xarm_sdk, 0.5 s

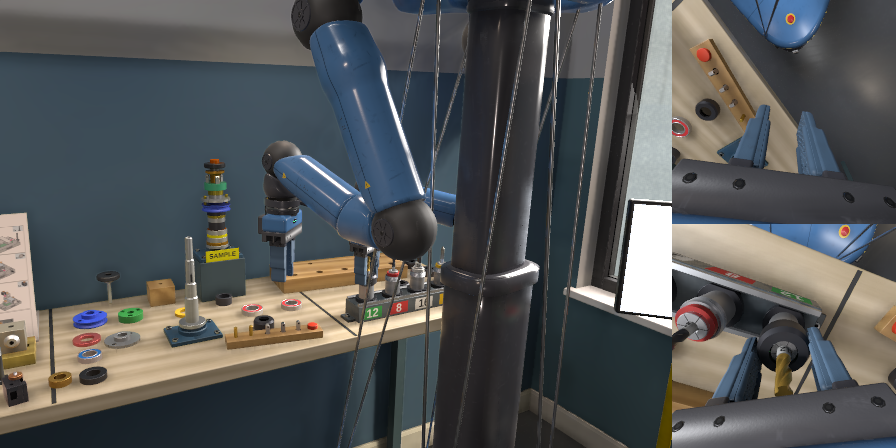R 297 -84 106, 0 0 -100, -33 94 0, 49. L 206 223 203, 0 1 -100, -59 81 0, 30. Base. Camera -647 768 548, 76 -60 -24, -62 -79 2
right.set_servo_cartesian([296.7, -84.2, 106.0, 179.9, 0.2, -160.8])
right.set_gripper_position(441)
left.set_servo_cartesian([205.6, 223.4, 202.9, 179.7, 0.3, -143.8])
left.set_gripper_position(274)
base.move(0.0, 0.0, 0.0)

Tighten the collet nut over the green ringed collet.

right.set_servo_cartesian([295.3, -84.6, 104.7, 180.3, 0.0, -224.0])
right.set_gripper_position(351)
left.set_servo_cartesian([205.2, 223.3, 203.0, 179.7, 0.3, -143.8])
base.move(0.0, 0.2, 0.0)
